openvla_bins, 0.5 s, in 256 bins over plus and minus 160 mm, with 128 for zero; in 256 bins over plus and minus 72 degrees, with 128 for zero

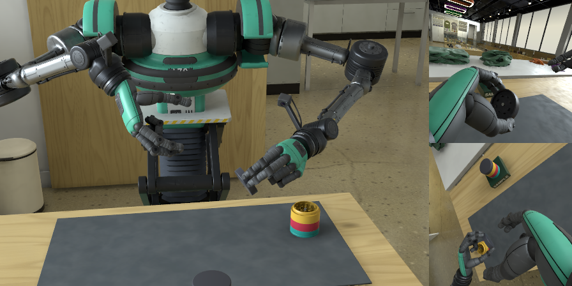R -66 -35 1030, 95 24 21, -15 92 -35, 80, tips 15 0 125, 24 94 126, 6 94 125, -10 41 66, -21 39 60. L 69 69 1066, -81 58 -7, -4 7 100, 53, tips 15 -12 124, 24 -79 125, 6 -80 125, -10 -43 56, -22 -42 51. Camera 590, -1 -93 -36

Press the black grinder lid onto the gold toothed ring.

188 176 143 145 121 106 211 128 128 128 128 128 128 128 128 128 128 128 128 128 128 128 146 100 135 117 115 161 100 128 128 128 128 128 128 128 128 128 128 128 128 128 128 128
